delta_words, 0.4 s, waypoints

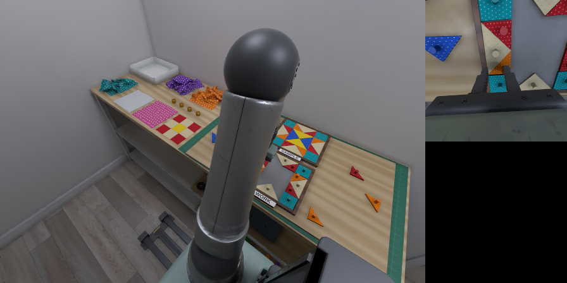R 183 606 453, 0 100 0, 80 0 -59, 30. Base. Camera 1486, 0 72 69, 100 0 0

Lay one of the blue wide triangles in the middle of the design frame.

R left 63 down 6 away 103 ccw 8 B500500500
